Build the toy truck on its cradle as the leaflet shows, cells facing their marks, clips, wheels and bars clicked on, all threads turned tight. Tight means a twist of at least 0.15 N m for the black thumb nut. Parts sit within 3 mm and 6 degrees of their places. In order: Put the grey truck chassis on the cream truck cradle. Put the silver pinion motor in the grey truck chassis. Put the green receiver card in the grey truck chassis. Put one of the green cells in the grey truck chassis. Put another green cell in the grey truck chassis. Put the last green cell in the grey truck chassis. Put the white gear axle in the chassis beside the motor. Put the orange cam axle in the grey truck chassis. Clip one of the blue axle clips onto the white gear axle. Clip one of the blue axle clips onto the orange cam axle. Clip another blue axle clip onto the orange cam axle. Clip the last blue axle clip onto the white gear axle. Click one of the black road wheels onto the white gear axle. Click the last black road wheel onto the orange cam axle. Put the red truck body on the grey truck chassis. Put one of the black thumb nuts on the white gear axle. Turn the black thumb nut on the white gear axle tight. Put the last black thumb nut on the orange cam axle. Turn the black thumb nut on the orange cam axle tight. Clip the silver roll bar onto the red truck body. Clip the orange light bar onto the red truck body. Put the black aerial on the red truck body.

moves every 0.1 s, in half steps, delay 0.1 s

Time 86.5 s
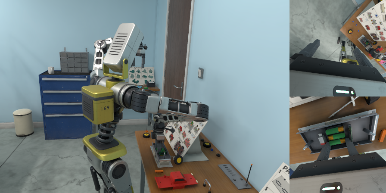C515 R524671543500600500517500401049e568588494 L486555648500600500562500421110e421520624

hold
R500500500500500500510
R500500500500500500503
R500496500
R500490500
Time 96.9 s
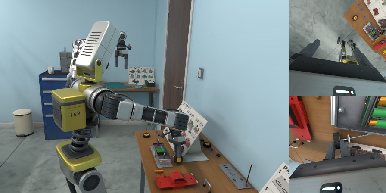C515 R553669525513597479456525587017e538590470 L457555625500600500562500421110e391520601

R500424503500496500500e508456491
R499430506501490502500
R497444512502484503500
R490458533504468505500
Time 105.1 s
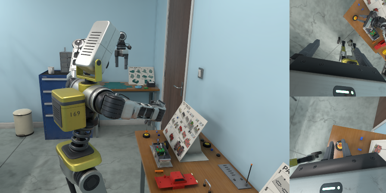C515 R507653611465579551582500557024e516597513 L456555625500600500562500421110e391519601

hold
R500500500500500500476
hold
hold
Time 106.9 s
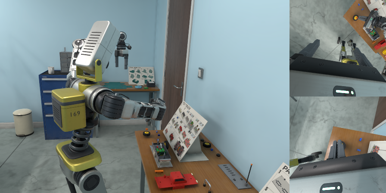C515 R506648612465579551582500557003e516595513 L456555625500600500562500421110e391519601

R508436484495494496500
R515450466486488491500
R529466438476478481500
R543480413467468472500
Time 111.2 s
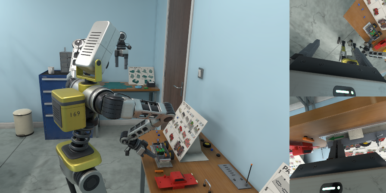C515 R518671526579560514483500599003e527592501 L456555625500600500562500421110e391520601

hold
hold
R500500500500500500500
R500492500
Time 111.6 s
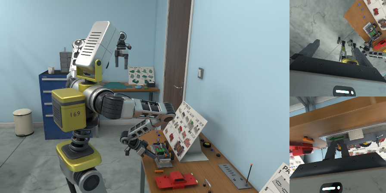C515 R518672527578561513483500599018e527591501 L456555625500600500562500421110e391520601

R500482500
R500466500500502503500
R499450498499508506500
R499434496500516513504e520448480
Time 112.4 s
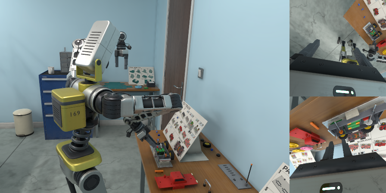C515 R517650525565576497506499600026e534576493 L456555625500600500562500421110e391519601

R492488496505538534500
R495504496506530525500
R496510498505520516500
R498508501503510508500
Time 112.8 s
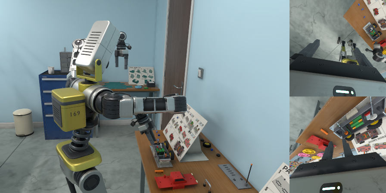C515 R516647524544589485532500595029e538575483 L456555625500600500562500421110e391519601

R500504500
hold
hold
B501500499
B504500492
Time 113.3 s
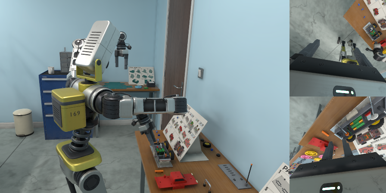C515 R516648524542590485535500594029e538576481 L456555625500600500562500421110e391519601

B509500480
B515500465
L506502501 B520499452
R502502499 B525498441
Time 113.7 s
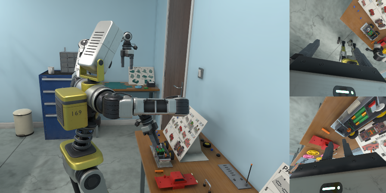C515 R521648520541590482542499591029e540576477 L470555625500600500555500417110e400519605

B528498434
L503498497 B529498431
B529498430
B529498432
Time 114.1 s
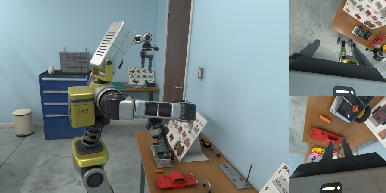C515 R534648505536590474559500580029e543576460 L506555618500600500537500407110e432519614

L500500500 B526499438
B522499447
B518499458
B512500471
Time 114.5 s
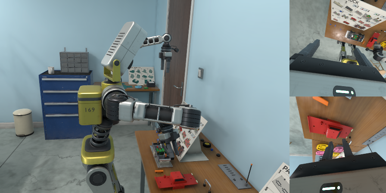C515 R543648491531590468573500568029e544576444 L536555607500600500519500402110e464519616

L497500501 B506500485
R498498504 L494500504 B501500498
B500500509
B500500517
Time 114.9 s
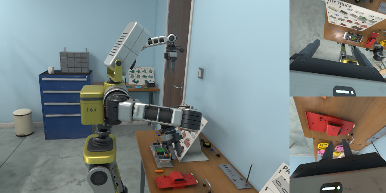C515 R544648488529590467576500565029e543576440 L542555604500600500516500401110e473519616

B500500525
B500500533
L497500501 B500500540
B500500547
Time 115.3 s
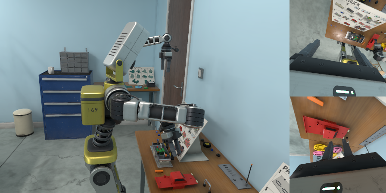C515 R546648495532590469571500571029e548576447 L534555611500600500523500403110e465519617

L499500502 B500500554
B500500560
B500500565
R500500503 B500500569
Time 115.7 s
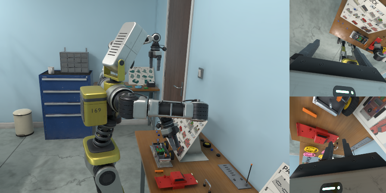C515 R547648513537590475556500583029e557576464 L513555625500600500541500409110e447519618

B500500573
B500500576
B500500578
B500500580
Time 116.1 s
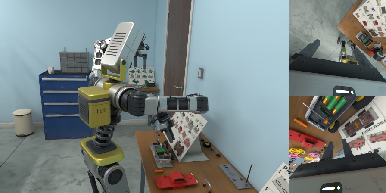C515 R544648536542590485535500593029e565576490 L485555637500600500561500421110e423519615

B500500581
L498500501 B500500580
B500500578
B500500576
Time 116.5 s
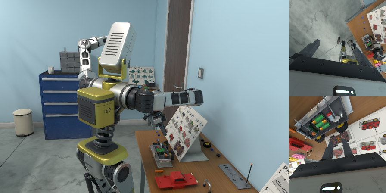C515 R536648556544590494514500599029e567576519 L457555641500600500577500436110e398519605

B500500574
B500500570
B500500566
B500500561
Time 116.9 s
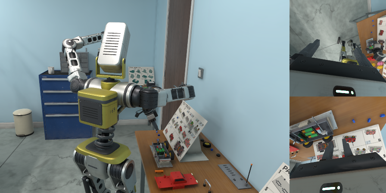C515 R521648576544590505489500599029e562576545 L423555639500600500590500457110e377519590

L502500500 B500500555
B500500548
R502500498 B500500541
L502500500 B500500533
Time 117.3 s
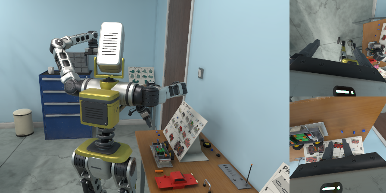C515 R510648587543590512473500596029e554576564 L403555633500600500596500473110e365519577

B500500526
B500500518
R502500500 L502500500 B500500510
hold
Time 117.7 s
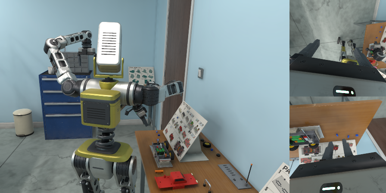C515 R504648591542590516466500594029e549576573 L394555629500600500598500480110e360519569

hold
hold
hold
R505504508500504502500
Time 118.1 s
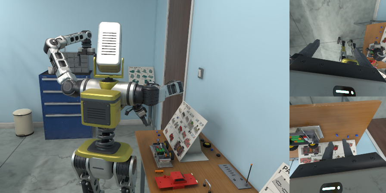C515 R505648591542590516466500594029e549576573 L394555629500600500598500480110e359519569

R513510521498508506500
R524520538495514514500
R533528552495522518500
R538534564495526522500
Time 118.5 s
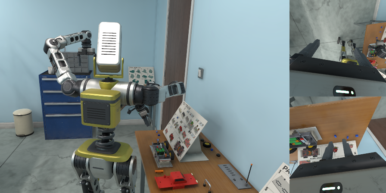C515 R507651596538592511472500596029e552577571 L394555629500600500598500480110e359519569

R542536573496528526500
R543536575498530526500
R543538575500530526500
R541540575500528524500
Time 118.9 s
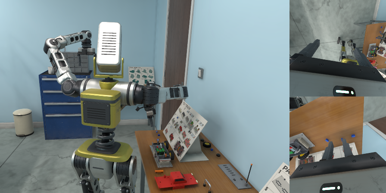C515 R517660613519598501496500600029e557581567 L394555629500600500598500480110e359519569

R540540571503526522500
R532540560503522520500
R523536548503518516500
R512530529503510508500
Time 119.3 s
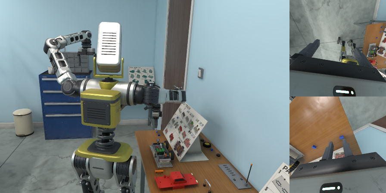C515 R526669628503600499515501599029e554588567 L394555629500600500598500480110e359519569

R505522512502504504500
R502512504
hold
hold
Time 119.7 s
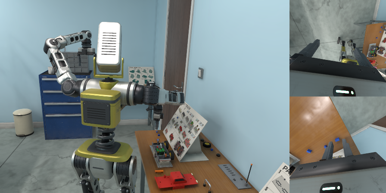C515 R527672630500600500518500598029e552592568 L394555629500600500598500480110e359519569

hold
hold
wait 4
R498504498500492500500
R498510498500482500500
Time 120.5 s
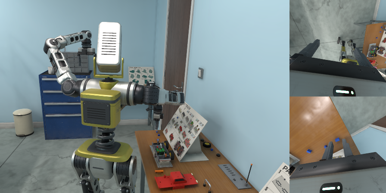C515 R527672630500600500517500598029e552592568 L394555629500600500598500480110e359519569

R498522498500476500500
R498530498500474498500
R498528498500482498500
R500522500500492500500
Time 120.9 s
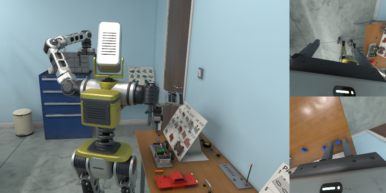C515 R526678630501600500500500600029e551594568 L394555629500600500598500480110e359519569

R500514500
hold
hold
R500500500500500500471
hold
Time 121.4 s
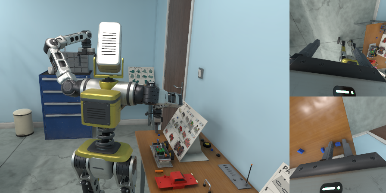C515 R526680630500600500498500600029e550595568 L394555629500600500598500480110e359519569

hold
hold
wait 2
R500486500
R500472498e512478499
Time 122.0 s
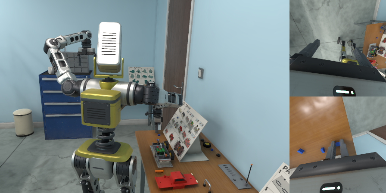C515 R526680630500600500498500600015e550595568 L394555629500600500598500480110e359519569

R502468492
R501472480500498500500
R505472450500496500500
R509472420500496500500
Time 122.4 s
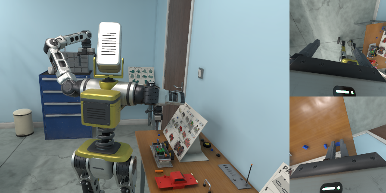C515 R527674628500600500497500600015e554591567 L394555629500600500598500480110e359519569

R512474403500496502500
R510476396498494502500
R511476394498494500500
R511478392498496500500
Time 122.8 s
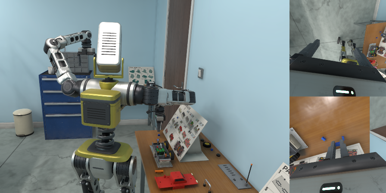C515 R529668611500600501494499600015e568586553 L394555629500600500598500480110e359519569

R511480392498496500500e541478420
R513480393500494500500e535476416
R513480393500494500500
R511484394498494500500
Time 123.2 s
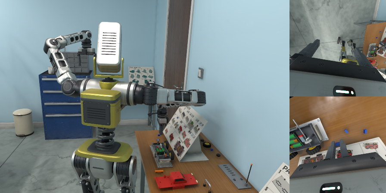C515 R531663587500600501490499600015e577581534 L394555629500600500598500480110e359519569

R508492406498494500500
R507502422498496500500
R505510450498496500500
R503514476
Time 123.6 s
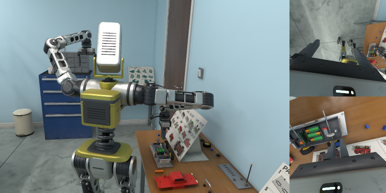C515 R534661563500600501486499599015e581579516 L394555629500600500598500480110e359519569

R502510492
hold
R500500500
hold
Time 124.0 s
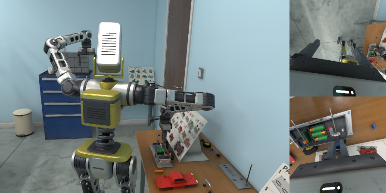C515 R534663560500600500484500599015e581579513 L394555629500600500598500480110e359519569

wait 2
R500504502
R500506502
R500508500
R500508500
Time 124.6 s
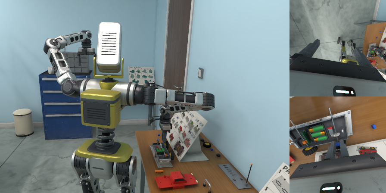C515 R534663560500600500484500599015e581579514 L394555629500600500598500480110e360519569

R500506500
R500506500
R498508500
R498506500
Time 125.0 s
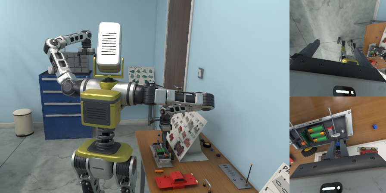C515 R534665560500600500484500599015e581580515 L394555629500600500598500480110e360519569

R500506500
R502506500
R502504498
R502504498
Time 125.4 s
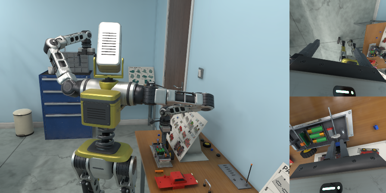C515 R534666560500600500484500599015e581580515 L394555629500600500598500480110e360519569

R502506500
R500504500
R496504500
R494504498
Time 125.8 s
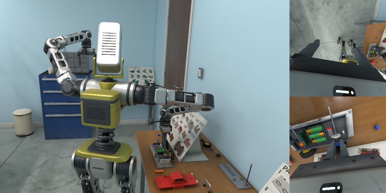C515 R534667560500600500484500599015e581580515 L394555629500600500598500480110e359519569

R494504498
hold
R500504502
R500504504
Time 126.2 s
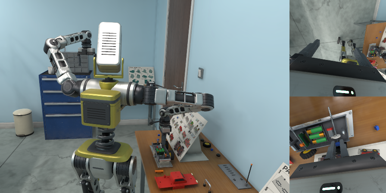C515 R534667560501600500484500599015e581581516 L394555629500600500598500480110e359519569

R502504506
R502506506
R502506502
R500504498
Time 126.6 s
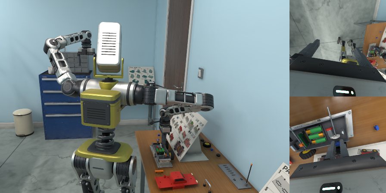C515 R534668561500600500485500599015e581581516 L394555629500600500598500480110e359519569

R500506498
R500510498
R500512498
R500516498
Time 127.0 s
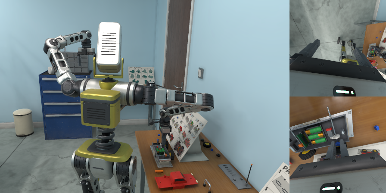C515 R534668561501600501484499599015e581581516 L394555629500600500598500480110e359519569

R500518498
R502500500
hold
hold
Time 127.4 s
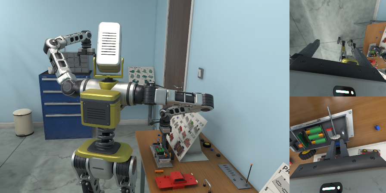C515 R534668560500600500485500599015e581581516 L394555629500600500598500480110e359520569

hold
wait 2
E498500
E484503
E460507
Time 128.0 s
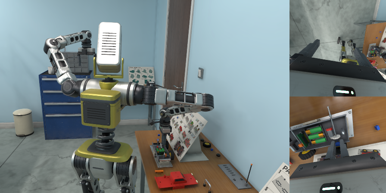C515 R534668560500600500485500599015e581581516 L394555629500600500598500480110e360519569

E429512
E400517
E374522
E356525
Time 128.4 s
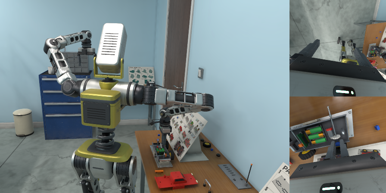C515 R534668560500600500485500599015e581581516 L394555629500600500598500480110e360519569

E345527
E343527
E350526
E366523
